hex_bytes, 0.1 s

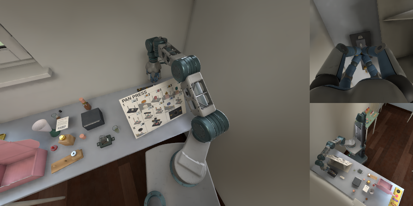R -10 590 641, 0 100 -5, -55 -4 -84, 8, tips 0 -14 157, 14 0 156, 0 13 157, -13 0 157. Base. Head -6 54. Camera 1554, 0 81 58, 100 0 0

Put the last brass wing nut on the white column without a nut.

7FC7FD84C800800800FFF800800800800800800800800800800800800800800800800800
